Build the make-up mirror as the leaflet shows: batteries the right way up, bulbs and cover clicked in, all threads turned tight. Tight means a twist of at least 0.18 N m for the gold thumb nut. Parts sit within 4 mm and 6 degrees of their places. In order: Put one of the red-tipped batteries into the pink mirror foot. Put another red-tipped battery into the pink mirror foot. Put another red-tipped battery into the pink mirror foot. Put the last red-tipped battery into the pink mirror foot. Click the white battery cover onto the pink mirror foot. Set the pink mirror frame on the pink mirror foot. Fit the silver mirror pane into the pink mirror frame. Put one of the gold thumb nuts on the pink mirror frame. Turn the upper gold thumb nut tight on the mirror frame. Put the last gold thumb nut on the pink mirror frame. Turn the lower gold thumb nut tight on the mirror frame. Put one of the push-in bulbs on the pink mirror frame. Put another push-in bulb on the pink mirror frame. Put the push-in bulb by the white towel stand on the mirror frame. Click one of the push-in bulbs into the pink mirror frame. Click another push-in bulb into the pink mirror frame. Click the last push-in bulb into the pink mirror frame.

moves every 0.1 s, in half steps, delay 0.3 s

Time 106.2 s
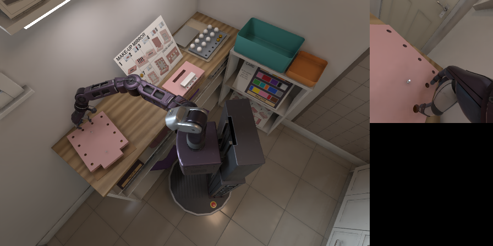C564 R347733365500600500426500433033t512508604i513570605m505537562r492534555l482533550e428684393

R500522496
R500526496
R502522498t500506500i500494500
R502518498
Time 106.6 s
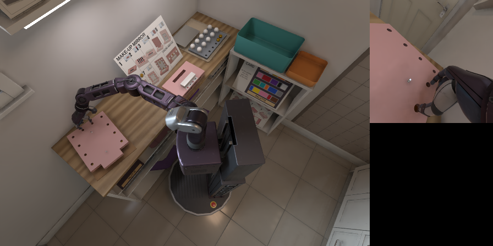C564 R347736365500600500426500433033t512508604i513570605m505537562r492534555l482533550e428685393

R502514498i500495500
R502510498t501507500i501492500
Rt502525495i503475495m500500498r500500498l500500498
Rt504541485i505460485m500500497l501500498
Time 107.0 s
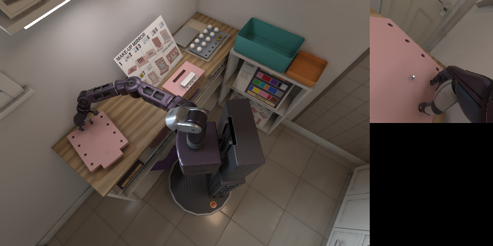C564 R347740365500600500426500433029t512511604i513568605m505537562r492534555l482533550e427687392

R502502498t505545481i506456480r500500497
Rt505546480i506456479m500500497l501500498
Rt505545480r500500498
Ri507455479m500500497r500500498l500500498
